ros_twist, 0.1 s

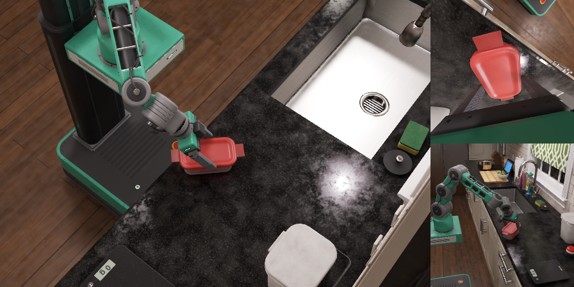R 550 -144 992, 36 35 -87, -70 71 0, 97. Camera 1107 -859 2531, -31 41 -86, 78 62 2

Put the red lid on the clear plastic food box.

twist: {linear: {x: 0.000, y: 0.000, z: 0.000}, angular: {x: 0.00, y: 0.00, z: 0.00}}
gripper: {position: 0.110}
